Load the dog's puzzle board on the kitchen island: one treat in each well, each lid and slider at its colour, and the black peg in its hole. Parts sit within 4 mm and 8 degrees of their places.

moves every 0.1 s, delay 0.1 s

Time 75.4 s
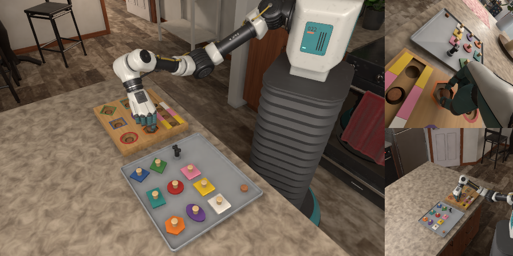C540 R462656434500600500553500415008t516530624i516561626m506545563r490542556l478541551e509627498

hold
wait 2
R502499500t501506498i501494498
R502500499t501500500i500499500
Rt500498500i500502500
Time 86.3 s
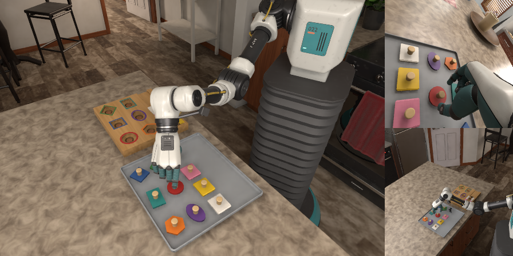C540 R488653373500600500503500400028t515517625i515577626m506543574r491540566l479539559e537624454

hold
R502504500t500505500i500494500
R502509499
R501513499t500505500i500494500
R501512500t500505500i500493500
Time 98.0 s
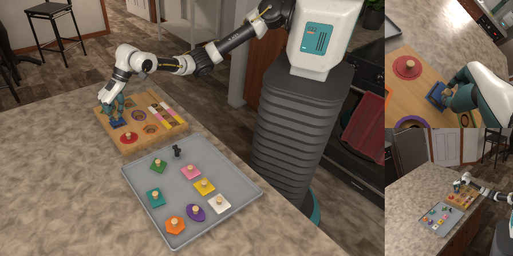C540 R430651442499600500430499428002t515534624i516558626m507545562r490542556l478542551e509628505

hold
hold
R502501501498500500500
R502503502497499500500
R502505503
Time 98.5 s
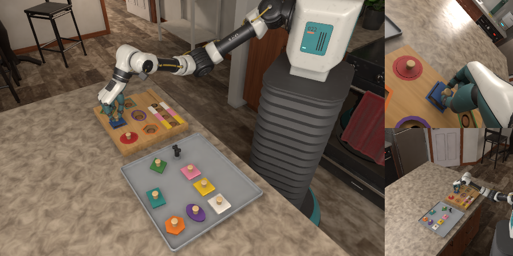C540 R431652442499600498430498428002t515534624i516558626m507545562r490542556l478542551e509629506

R501504502
R501505500
R501504499
R502504500
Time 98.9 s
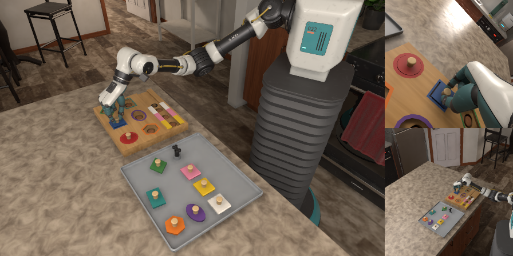C540 R430654443499600497431497428002t515534624i516558626m507545562r490542556l478542551e509629507

R501505500
hold
hold
R501499501
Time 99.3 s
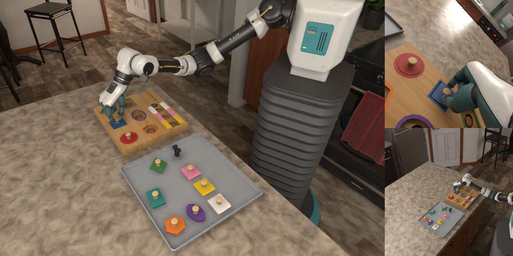C540 R431654443499600498431497428002t515535624i516559626m507545562r490542556l478542551e509629507

R501494501
R501490500
R501488500
R502490500
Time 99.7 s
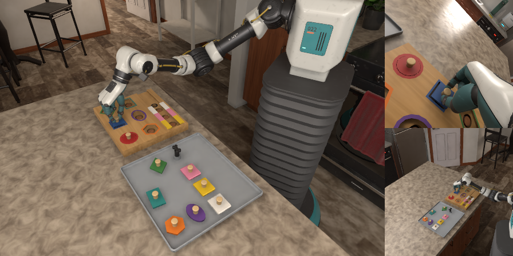C540 R430652443499600498431498428002t515535624i516558626m507545562r490542556l478542551e509628507

hold
hold
hold
R501501501495499497500
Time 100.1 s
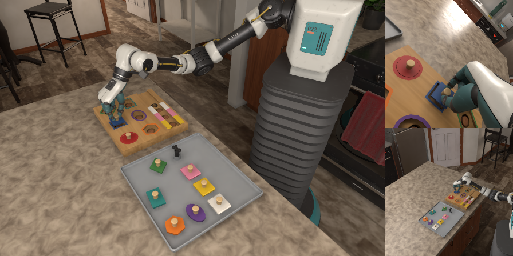C540 R430651443499600497431498428002t515535624i516558626m507545562r490542556l478542551e509628507

R501504501491498494500
R501505502492498495500
R502504501496499498500
R502504500
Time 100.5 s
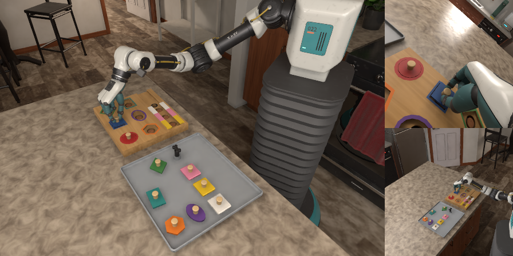C540 R430653443505599489432495427002t515535624i516558626m507545562r490542556l478542551e508627511

R502504500
R502503500
R502501500
hold
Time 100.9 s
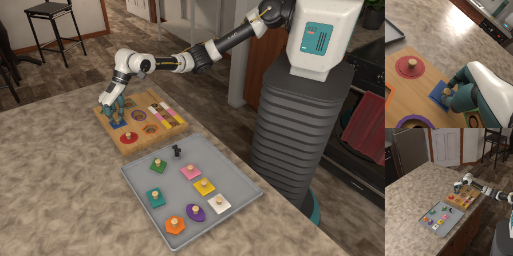C540 R431655443505599489432495427002t515535624i516558626m507545562r490542556l478542551e508628511

hold
R501499500
hold
Rt501505499i501493498
R502498501t500501500i500501500
R502497501t500498500i500502500
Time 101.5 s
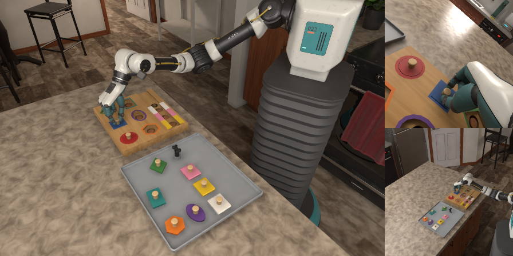C540 R431655442505599489432495427003t515534625i516559626m507545562r490542556l478542551e508628511

Rt500496500i500504500
R501493500t500489499i499510499m500500502r500499502l500499501
R501487500t500480499i499517499m500497504r500497503l501497503
R505482496t500486500i499514500m500500506r500498506l500499504
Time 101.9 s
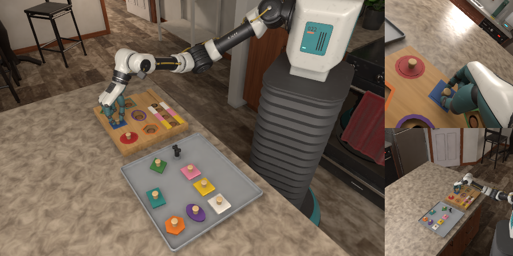C540 R430654443505599489432495427013t515527624i515566626m507545563r490542557l478541551e508627511

R512481489501501500500t500493500i500507500m499500506l500499503
R521484477501503501500m499500506r500500503l501499506
R530489466502504501500t500501500m500500505r500500502
R536494460503504501500m500500504r500500502
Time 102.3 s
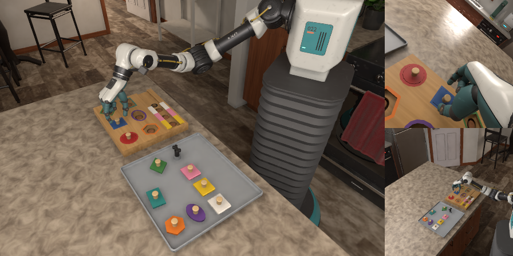C540 R436648437504599489430495428028t515517624i515576625m506544571r490540562l479539557e510630505

R538495458503504501500r500500502
R538496458503504501500r500500502
R539498458503505501500r500500502
R538498458503505501500
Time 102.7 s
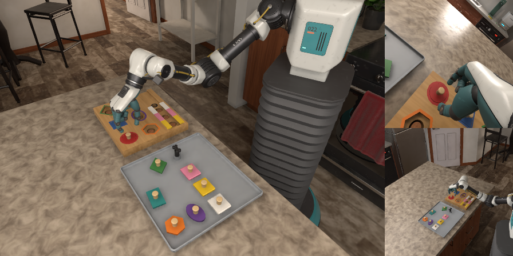C540 R450647420503600493426497432028t515517624i515576625m506544574r490540565l479539559e520636487

R538500458503504501500
R537501459503504501500
R535502461503504501500
R531504466503504501500
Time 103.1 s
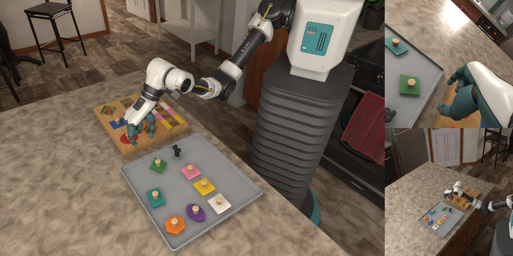C540 R464648404501600497422499437028t515517624i515576625m506544574r490540566l479539559e533638470

R525505473502503501500
R518508482
R510508490
R504507496
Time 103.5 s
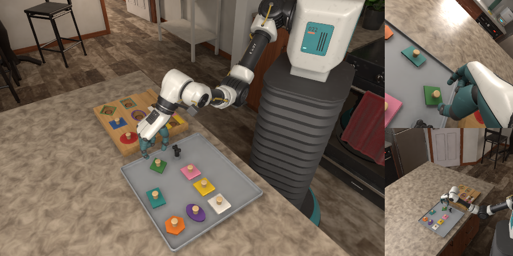C540 R473651395500600499420500440028t515517624i515576625m506544574r490540566l479539559e541637463

hold
R501500500500500500500
hold
hold
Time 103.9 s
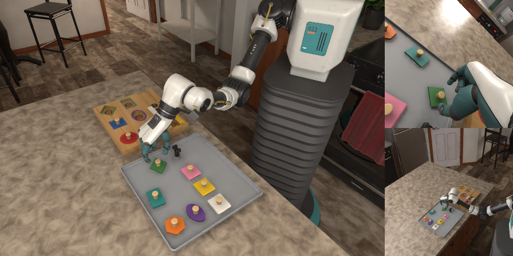C540 R473653394500600499420500440028t515517624i515576625m506544574r490540566l479539559e541638463

R502503501t500505500i500495500
R502509501
R501513501i500495500
R501513500t500504500i500495500
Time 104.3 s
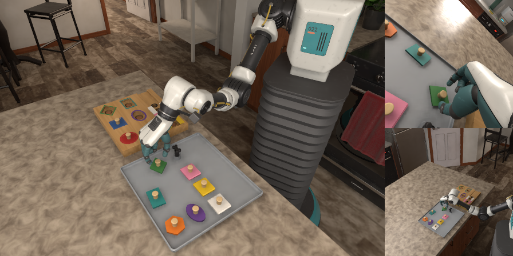C540 R473656394500600499420500440022t515521624i515572626m506544574r490540566l479539559e542639464

R501509500i500495500
R502506500t500504500i500495500
Rt500504500i500494500
Rt500504500i500495500
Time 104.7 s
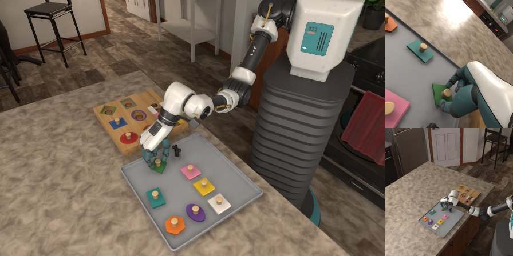C540 R473659394500600499420500440014t515526624i515565626m506544574r490540566l479539559e542640465

R501498501t500504500i500494500
Rt500504500i501494500
Rt500504500i501494500
Rt500504500i501494500
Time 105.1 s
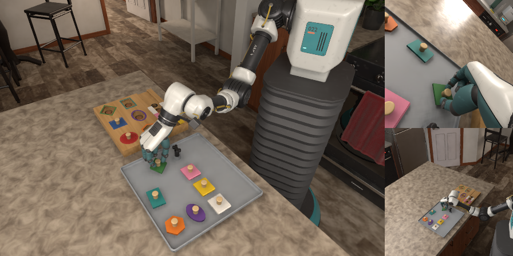C540 R473659394500600499420500440007t515530624i516559626m506544574r490540566l479539559e542640465

Rt499504500i500494500
Rt500501500i500497499
Rt501506498i501493497m500500499r500501499l500500499
Rt502511497i502490496m500500497r500500497l500500497
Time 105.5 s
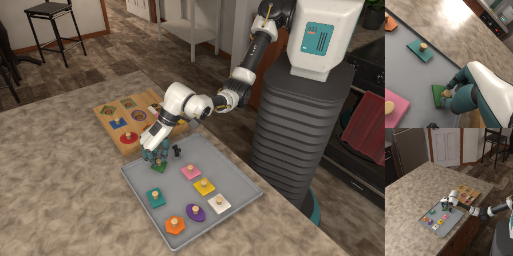C540 R473659394500600499420500440005t515530625i516556626m506544574r490540566l479539559e542640465

Rt502512496i502489496
Rt501512497i502489496m500500497r500500497
Rm500500497r500500497l501501497
R502494500m500500497
